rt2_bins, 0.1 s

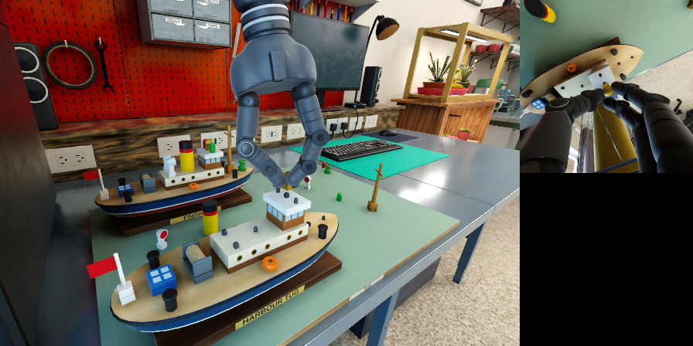R 581 -120 1044, -20 -11 -97, -35 -92 18, 2, tips 0 -13 177, 15 17 178, -15 6 176. Camera 300 76 1174, 82 -44 -36, -47 -88 3

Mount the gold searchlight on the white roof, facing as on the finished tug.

0 128 128 127 128 128 129 255 128 128 128 128 128 128 128 128 128
